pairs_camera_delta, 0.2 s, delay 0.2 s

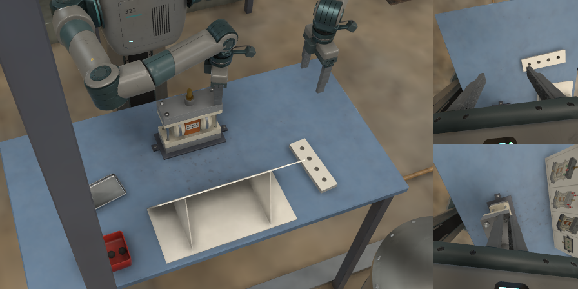R 4 -143 1765, -4 59 81, -5 80 -59, 12. L 298 -212 1782, -4 59 81, 36 76 -54, 98. Base. Camera 2420, 3 -59 -81

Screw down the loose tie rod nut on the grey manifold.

R: position x=+0 y=+0 z=+0 rotation rx=-0.5 ry=+9.7 rz=+13.4 grip=-6 | L: position x=+0 y=+0 z=+0 | base forward=+0 left=+0 turn_left=+0.0
